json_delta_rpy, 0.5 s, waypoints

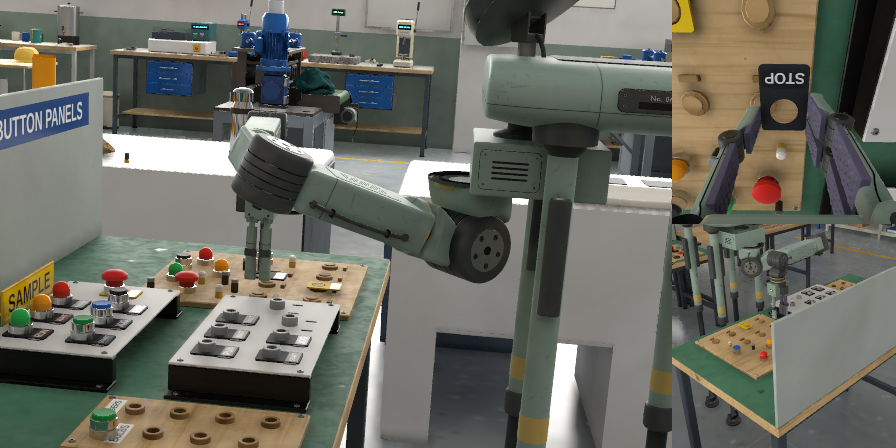R 584 -162 67, 0 -1 -100, 0 100 -1, 43. Base. Camera 253 1642 532, 11 -97 -20, -99 -12 6

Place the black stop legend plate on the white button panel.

{"arm": {"position": {"x": -66.8, "y": 173.1, "z": 15.0}, "rotation": {"roll": 0.2, "pitch": 0.3, "yaw": 0.0}, "grip": 0.28}}
